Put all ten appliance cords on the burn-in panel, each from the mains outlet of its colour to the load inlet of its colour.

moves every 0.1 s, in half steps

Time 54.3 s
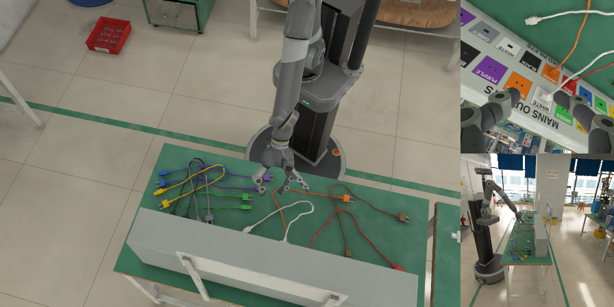C561 R521850404487581443594529520047t500464676i530625657m500534678r470625657e545720507

R508482451484480506500e489506485
R518482447482476506500e485508483
R521486450486476503500e485510483
R524486454487476501500
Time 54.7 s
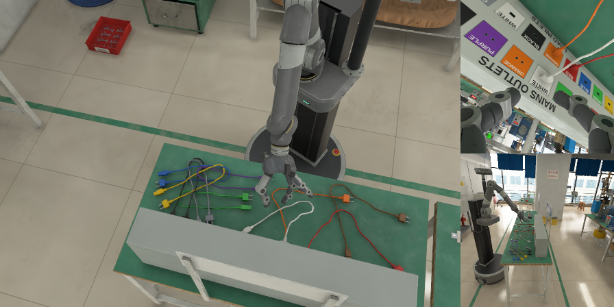C561 R524846393494574433588535531047t500464676i530625657m500534678r470625657e542721504

R531486459487476499500e483510484
R535488463487474499500e485508485
R541492470490472498500e483510484
R543494475493470497500e480510485
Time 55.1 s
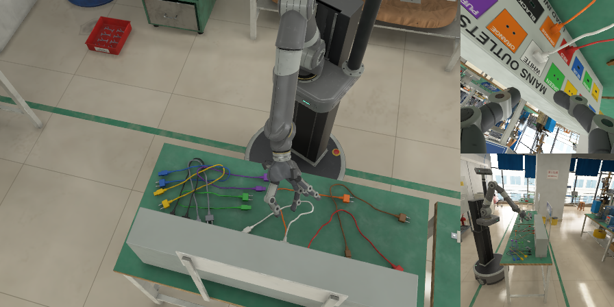C561 R533844384509568427581537545047t500464676i530625657m500534678r470625657e539723500

R546496483496470494500e480510485
R546500489496470494500e480512485
R544502495498468495500
R532502501499468497500
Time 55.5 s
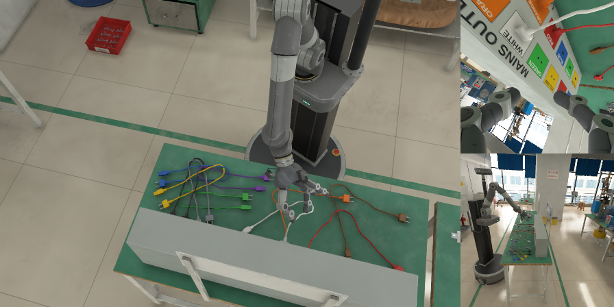C561 R544843382528566430570536562047t500464676i530625657m500534678r470625657e535726497

R513500505499468502500
R498500510498466504500e471512492
R489504517502466505500e467512495
R481508525503468508500e471512496
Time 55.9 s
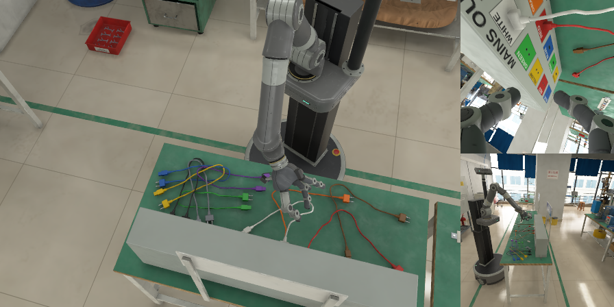C561 R545844384543567439551537577047t500464676i530625657m500534678r470625657e529728495

R479512530505468509500e473512497
R476516536507470509500e473512497
R468518539509472508500e475512498
R463520541511474509500e477512499
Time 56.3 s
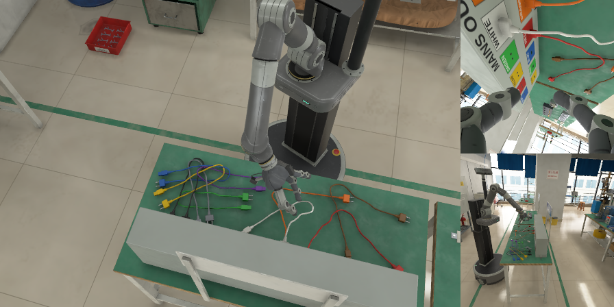C561 R539847392550573454529536588047t500464676i530625657m500534678r470625657e524730495

R459522546512474512500e476512501
R454522546512476512500e478510501
R450522546514478513500e478510500
R449522548516480513500e480510500
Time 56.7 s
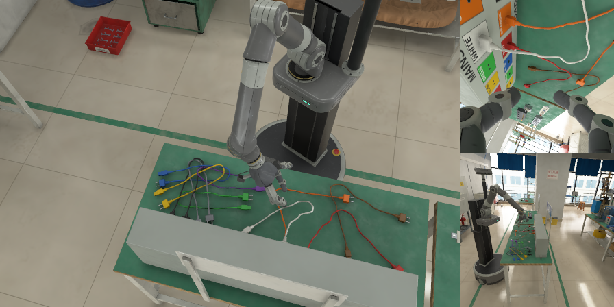C561 R529852403551581470509529595047t500464676i530625657m500534678r470625657e518733495

R447520547516482513500e481508503
R446518546514484513500e483508504
R446516546514486513500e484508502
R446516545514488513500e486506503
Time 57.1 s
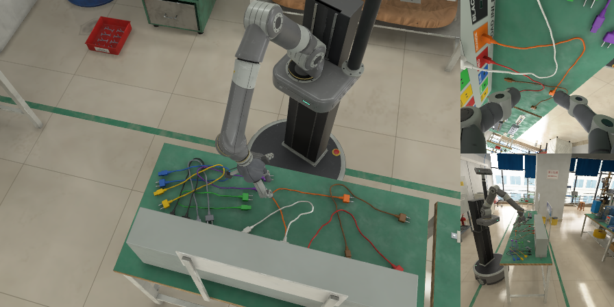C561 R517857414545588486495519598047t500464676i530625657m500534678r470625657e514735496

R449512539514488513500e487506501
R451510538514490513500e488506502
R454508532512492512500e490506502
R459508530511492511500e490506502
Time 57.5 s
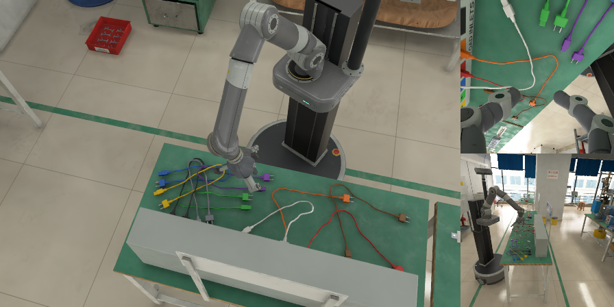C561 R505859422537593498486508599047t500464676i530625657m500534678r470625657e511736497

R464506528509494508500e493504501
R469504522508496508500e496502500
R473502517506496507500e496502500
R479502515507496505500e496502500
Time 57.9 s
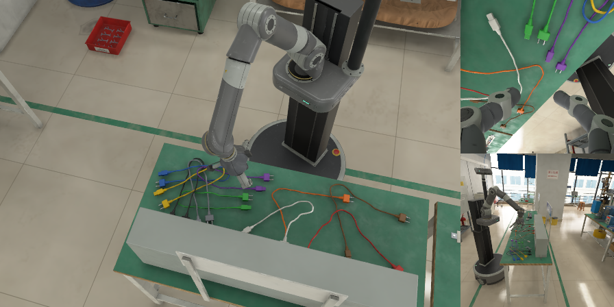C561 R498860428532595505482501598047t500464676i530625657m500534678r470625657e509737497

R486502512505498504500e497502501
R493502506
hold
hold
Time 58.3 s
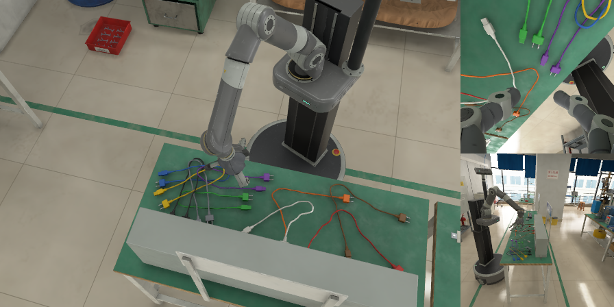C561 R496861429530595507481499598047t500464676i530625657m500534678r470625657e509737497

R496524500t500505500m500495500e501508483
R489548500501500498500e500518463
R486570498t500505500m500495500e500530450
R482580501499500497500t500503499m500495499e498538443
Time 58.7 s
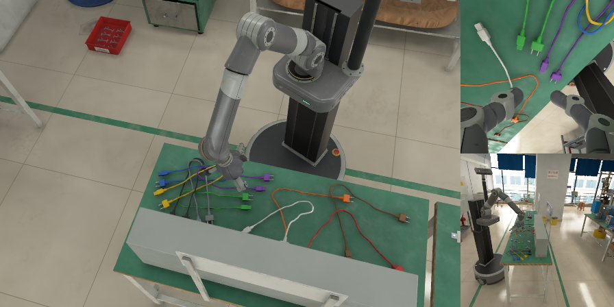C561 R493873429532595507481499598037t500469676i530625657m500529678r470625657e509741490

R486588503500500496500t500514496i500496503m500479493r500497502e498544438
R487590501t500505499i500499501m500492498r500499500e499550436
R489590500501500498500t500514496i500495504m500482494r500496503e503554436
R491588501501500498500t500495502i500502498m500511504r500503498e505558437
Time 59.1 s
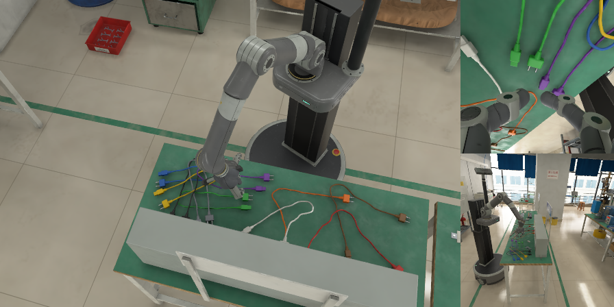C561 R491893430535593508480499598010t500479673i530621660m500512673r470622659e508753476

R495584502501500498500e501558446
R497578501r500502498e491552466
R498560499498500499500e486542481
R499542502r500501499e488530488
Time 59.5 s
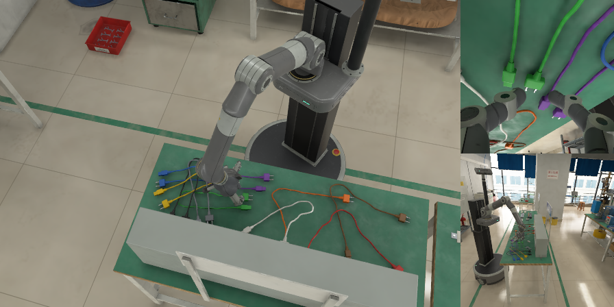C561 R490908430537593508480499598032t500472676i530624657m500526678r470621660e507765468

R499522502r500505496
hold
Rr500502498
hold
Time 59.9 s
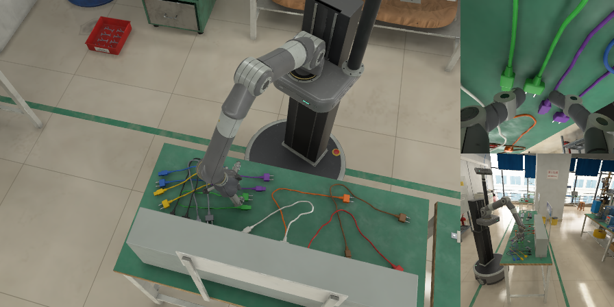C561 R490910430536593508480499598032t500471676i530624657m500527678r470625656e506767467

R503502499t500495500m500505500
R508510501500502504500t500492500m500507500e518498488
R514520504499504508500e530496480
R516524503498504510500t500496500m500504500
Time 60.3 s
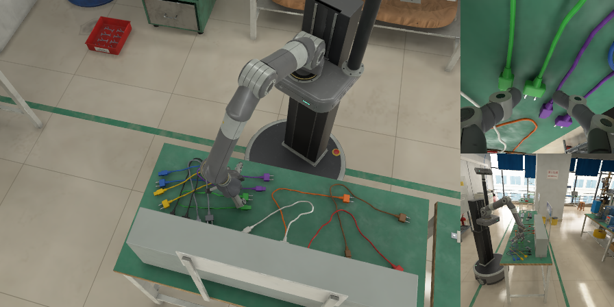C561 R492913430533594507482499598045t500465676i530624657m500533678r470625656e509766465

R514526504498502510500
R508524501500502506500
R507528503
R505528504t500497502
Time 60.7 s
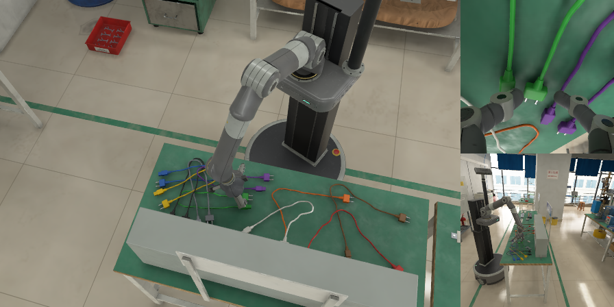C561 R493916431529596504483501599042t500469674i530624657m500534678r470625656e511766464

hold
Rt500496502
hold
Rt500499500m500499500
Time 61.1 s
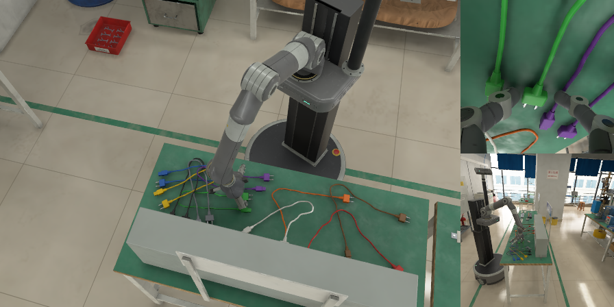C561 R493918430529595506483499599048t500464676i530624657m500534678r470625656e511768462

Rt500503499m500498500
Rt500506499m500495500
Rt500505500
Rt500505500m500495500
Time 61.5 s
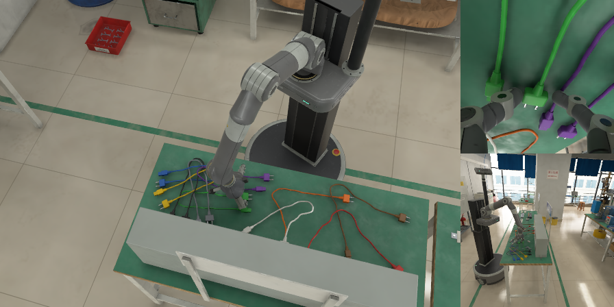C561 R493918430529595506483499599040t500468676i530624657m500531678r470625656e511768462

Rt500504500m500495500
Rt500505500m500495500
Rt500505500m500495500
Rt500503499m500495498r500499501
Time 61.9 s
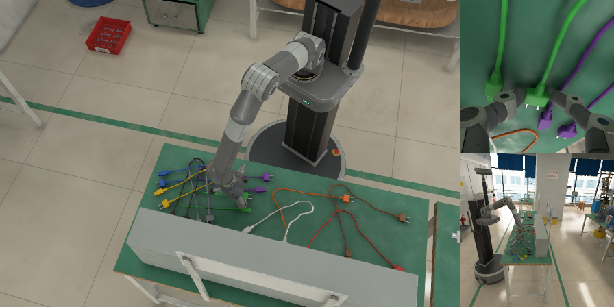C561 R493918430529595506483499599035t500471676i530624657m500528678r470625656e511768462

Rt500518494i500495504m500472490r500495504
Rt500531486i500493506m500453476r500493506
Rt500537482i500492506m500446469r500493506
R501486498t500536483i500492506m500449470r500492506
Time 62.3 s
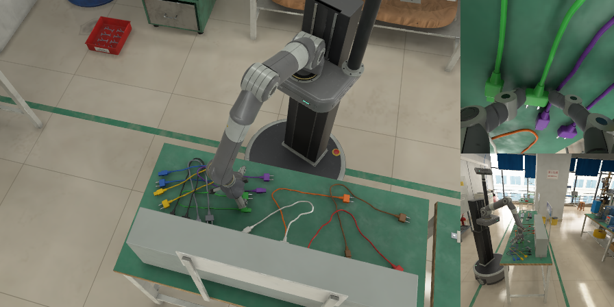C561 R493918431529595506483499599030t500473675i530617663m500525677r470618663e511768462

R503468497501502498500t500530487i500492506m500455477r500492506
R518450493499504493500t500525490i500492505m500462482r500492506
R535438484498508488500t500520493i500492505m500470488r500492505
R546426478498516488500t500518494i500492505m500472489r500492505
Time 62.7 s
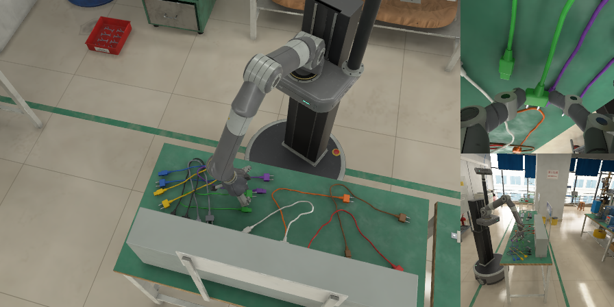C561 R499906428535594504489501599030t500472675i530607669m500526677r470608670e513761465

R554416475499522493500t500522492i500492505m500466486r500492505
R553412477500526496500t500526489i500492504m500461481r500492505
R551412478501526498500t500530487i500491504m500456477r500494503
R551414478501526498500t500533485i500493503m500452473r500497501
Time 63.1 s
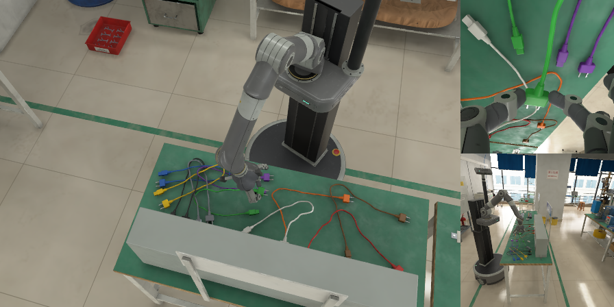C561 R511886423536593496508501600030t500473675i530597675m500525677r470599675e523747472

R553414477501526498500t500536483m500447469r500499500
R554414475501526498500r500498501
R553416472501526498500r500497501
R555418473500526500500r500497501
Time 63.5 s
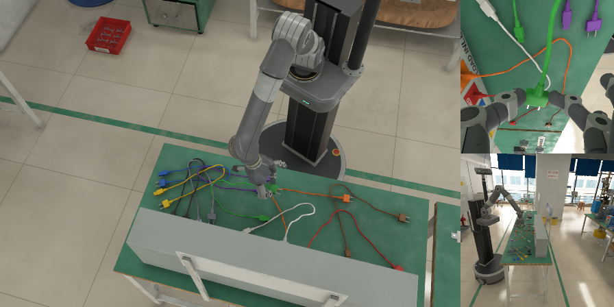C561 R523867417535593489529501596029t500473675i530594676m500525677r470596676e535734482

R556418471500526500500
R558418470501526498500
R557418468501526498500
R557420468500526500500
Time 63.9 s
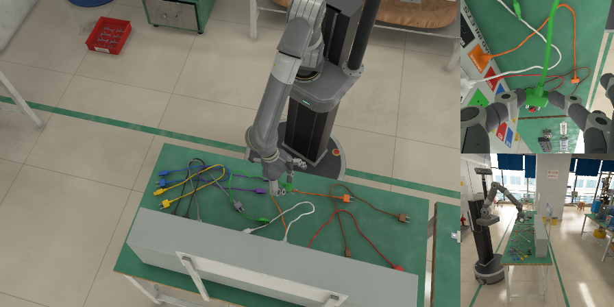C561 R535849410532593482548501588029t500473675i530594676m500525677r470595676e546725492

R558420470500526500500
R558418470498530499500
R558418470498532499500
R558418470501534498500
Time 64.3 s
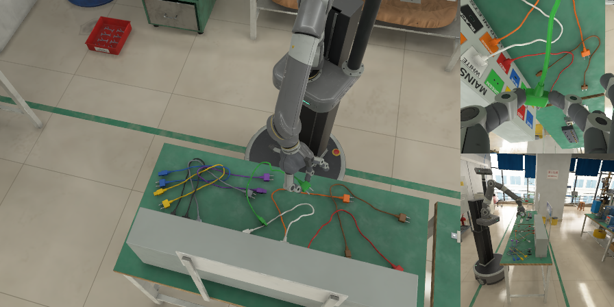C561 R548831403527593474567501574029t500473675i530594676m500525677r470595676e554720503

R558418470501536498500
R557422472500538500500
R554426475500536500500
R544438479500528500500
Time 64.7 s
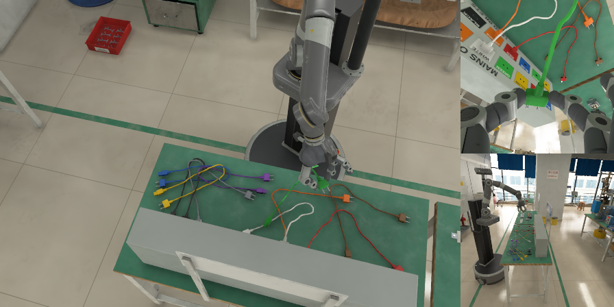C561 R560814397519593468585501553029t500473675i530594676m500525677r470595676e558717512

R531454483500520500500
R517474490501510498500
R507490499
hold
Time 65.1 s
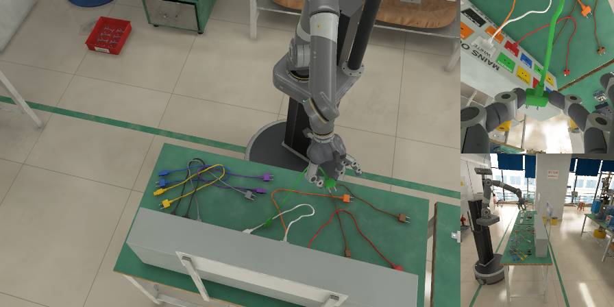C561 R564809396517593467588501547029t500473675i530594676m500525677r470595676e559717513

hold
hold
hold
hold
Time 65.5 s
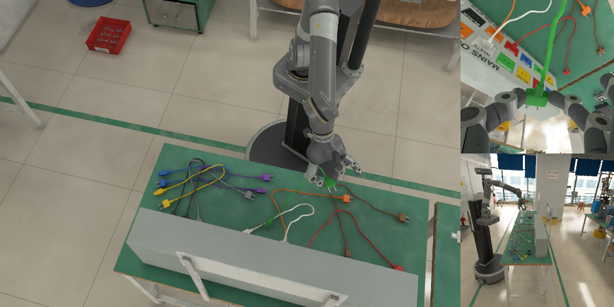C561 R564809396517593467588500547029t500473675i530594676m500525677r470595676e559717513

R500500500
hold
hold
R497518497
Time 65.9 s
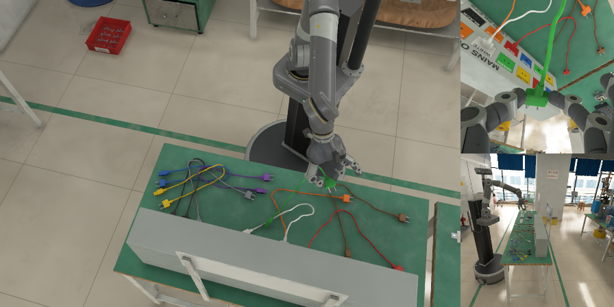C561 R564810396517593467588501547029t500473675i530594676m500525677r470595676e559717513

R497538492500502500500
R495562485500512500500
R495580481499520502500t500534484m500450472r500499501
R496592479499526502500t500529488i500498501m500457478r500497501
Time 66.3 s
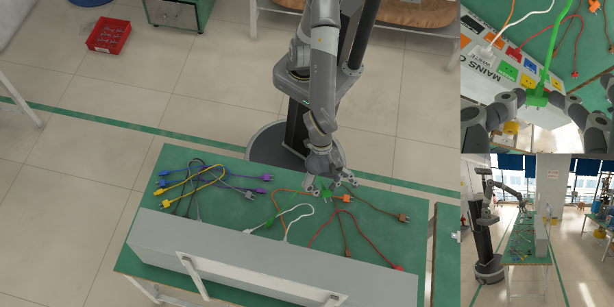C561 R563825392513593465593501538029t500473675i530594676m500525677r470595676e560719507

R494600478500528500500t500531486i500499501m500454475r500498501
R492604477498530499500t500534484m500450471
R492604477497530501500t500536483m500448469r500501500e540530437
R493602475499530502500i500501500e560538430
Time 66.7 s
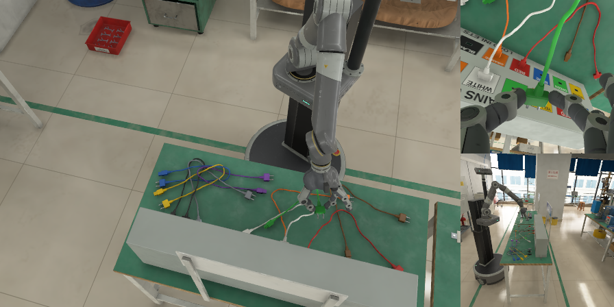C561 R561847387505593463599501516029t500473675i530594677m500525677r470594677e565724494

R495600472499530502500e565546428
R493596471499528502500e553550431
R491590475499526502500
R493572480497516501500
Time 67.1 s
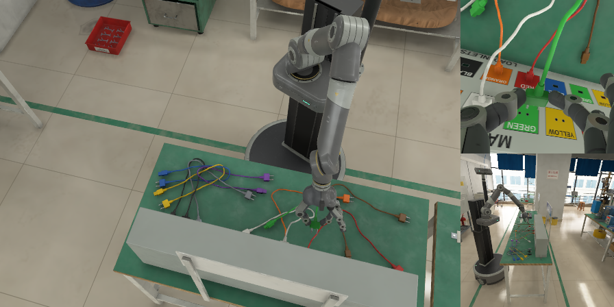C561 R559868381497593463600501496029t500473675i530595677m500525677r470594677e577735478

R495552485
R497526492
R497508497
Rt500534484i500499500m500450472
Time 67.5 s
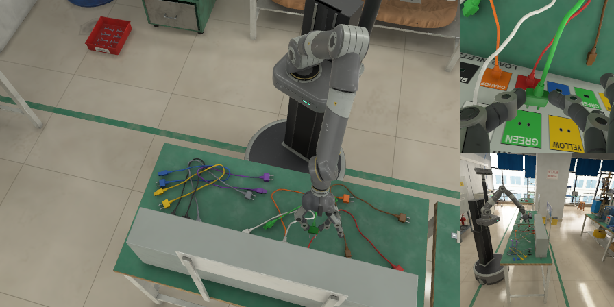C561 R559873379497593462600502495029t500473675i530595677m500525677r470594677e577739473

Rt500529488i500497501m500456478r500497501
R501498498500502500500t500524491i500494502m500464484r500495502
R495498485t500519494i500494502m500471489
R491500470499504497500t500517494i500498501m500474490r500498500
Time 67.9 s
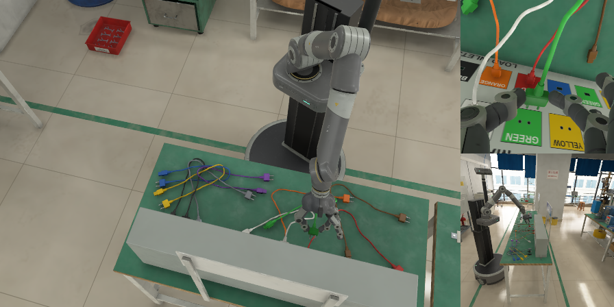C561 R558873377496592462600501494030t500472675i530589678m500526678r470590679e577740472

R486502457499506497500i500502499r500501499
R485500454498506499500t500517494i500504498r500503498
R487498458498504499500
R491498466498502499500i500503499r500503499
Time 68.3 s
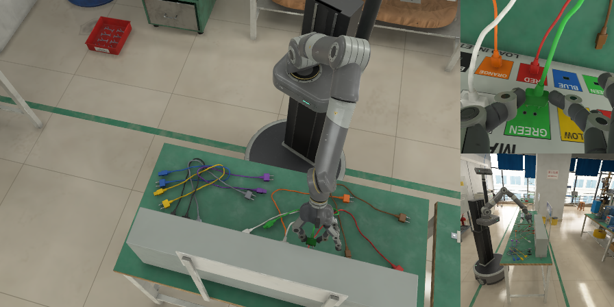C561 R556873367496592462600500490031t500472675i530592677m500526678r470592677e578745467

R491500475
R493500480
R495498485
R495498487
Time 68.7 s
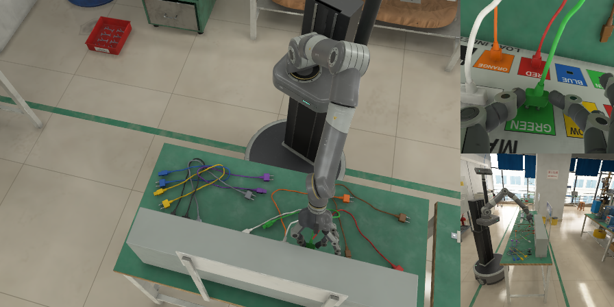C561 R554873363496592461599500490031t500472675i530594677m500526678r470594676e577747464

R495498485
R495500485t500519493m500471488r500501500
R494500482t500523491i500501500m500466485
R494500482t500527489m500461481
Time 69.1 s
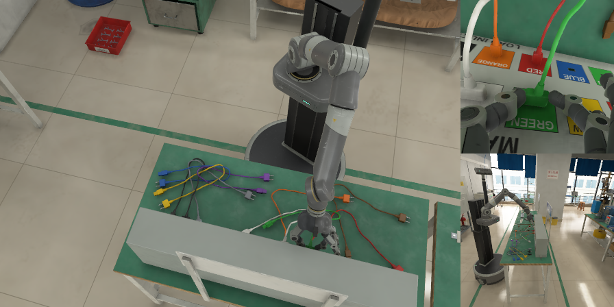C561 R554873361496592462600500490030t500473675i530595676m500526677r470595676e577749463

R497498488t500530487m500456477
Rt500533485m500451473
Rt500536483m500447469
hold
hold
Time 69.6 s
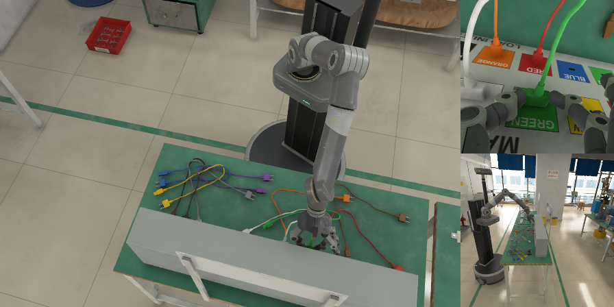C561 R554873360496592462600500490029t500473675i530595676m500526677r470595676e577750462

R500500496
R502500501t500528488m500458479
Rt500510497m500484495
R502500501t500499500m500501500
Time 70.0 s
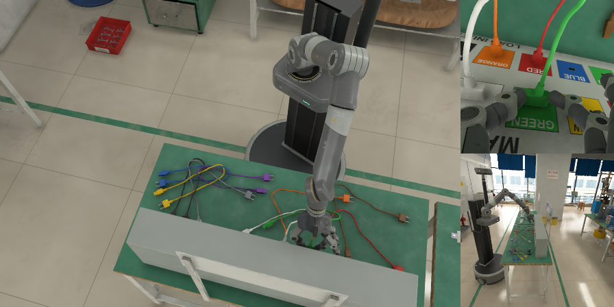C561 R554873360496592461599500490030t500473675i530595676m500526677r470595676e577749463

Rt500498500m500502500
R500500500
hold
R501500503
R502502510
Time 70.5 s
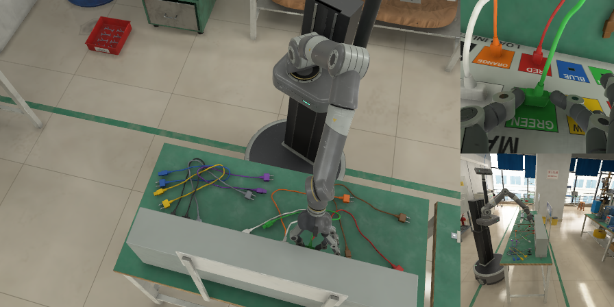C561 R554873361496592461599500490035t500470675i530595676m500528678r470595676e577749463

R506504516500502500500e497492507
R508504521503502499500e499490508
R507504520
R506502511
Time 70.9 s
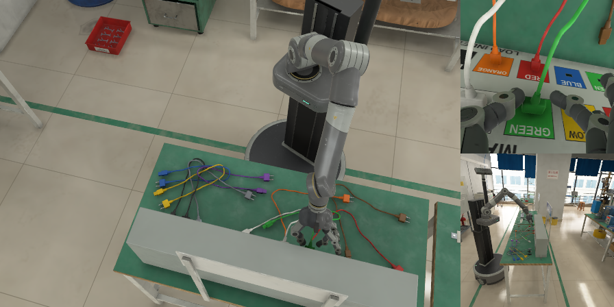C561 R555874365496592462599500489035t500470675i530595676m500528678r470595676e577747465

Rt500499500i500514492m500501500r500514492
Ri500522487r500517491
Rt500502501i500527482m500497501r500527482
R498500499t500503501
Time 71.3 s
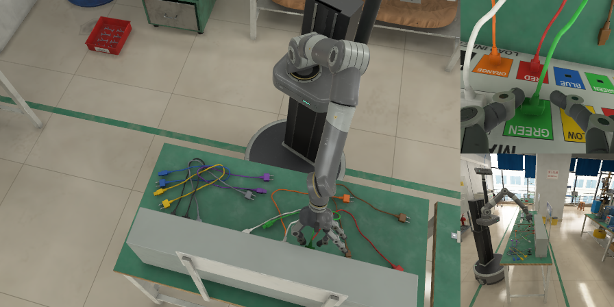C561 R555874365496592462599500489034t500470676i530620661m500528678r470618663e577747465

Rt500504500m500496500
Rt500505500m500494500
Rt500505500m500494500
Rt500505500m500495500
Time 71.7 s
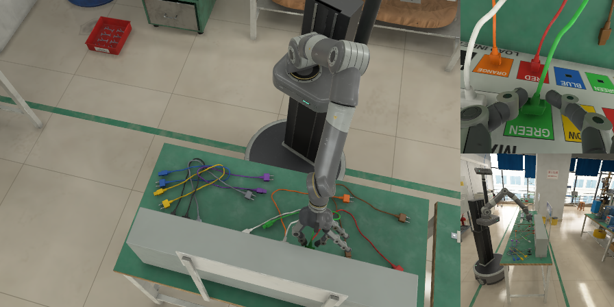C561 R555874365496592462599500489023t500475676i530624658m500521678r470625657e577747465

Rt500505500m500494500
Rt500505500m500494500
Rt500505500m500494500
Rt500505500m500494500
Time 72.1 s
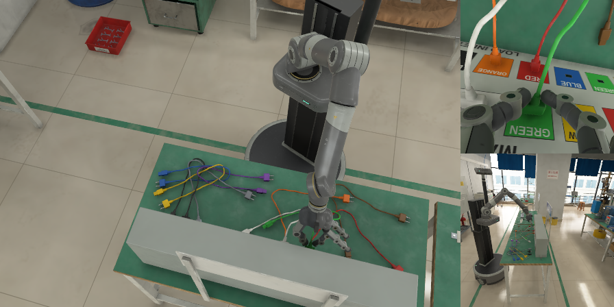C561 R555874365496592462599500489012t500480676i530624658m500515678r470625657e577747465

Rt500506500m500494500
Rt500506500m500499500
Rt500506497i500500499m500490495
Rt500520490i500498502m500469482r500497503
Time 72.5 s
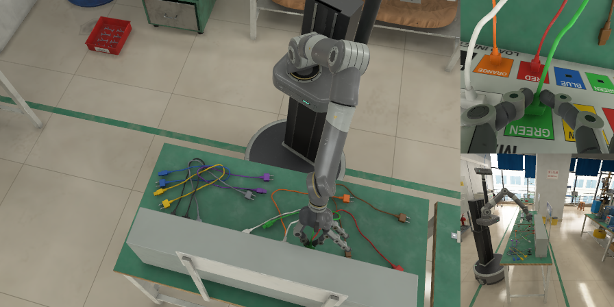C561 R555874365496592462599500489006t500483676i530622659m500512678r470625657e577747465

Rt500531482i500494505m500452467r500493506
Rt500536479i500493506m500448462r500491508
Ri500492506r500492506
Ri500494505r500492506
